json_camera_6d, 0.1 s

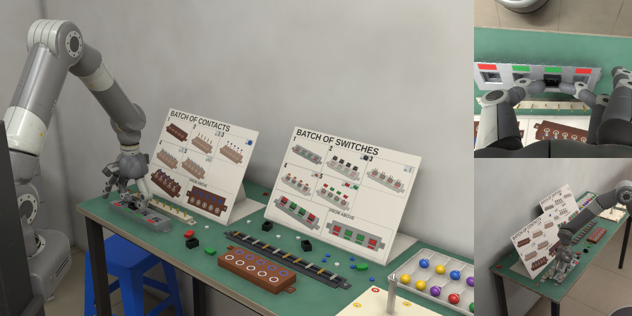R -327 144 1697, -1 93 37, -73 -26 63, 23, tips 0 -26 158, 30 111 167, 0 21 160, -30 111 168. Base. Camera 760, -1 -94 -35
{"arm": {"position": [-0.327, 0.144, 1.697], "rotation": [-0.683, 0.260, -0.682, -0.730, -0.261, 0.632], "gripper": 0.023, "thumb": [0.000, -0.026, 0.158], "index": [0.030, 0.111, 0.167], "middle": [0.000, 0.021, 0.160], "ring": [-0.030, 0.111, 0.168]}, "base": [0.000, 0.000, 0.000]}

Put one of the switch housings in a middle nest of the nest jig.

{"arm": {"position": [-0.326, 0.143, 1.697], "rotation": [-0.683, 0.261, -0.682, -0.730, -0.261, 0.632], "gripper": 0.020, "thumb": [0.000, -0.024, 0.157], "index": [0.030, 0.112, 0.167], "middle": [0.000, 0.019, 0.159], "ring": [-0.030, 0.111, 0.167]}, "base": [0.000, 0.000, 0.000]}
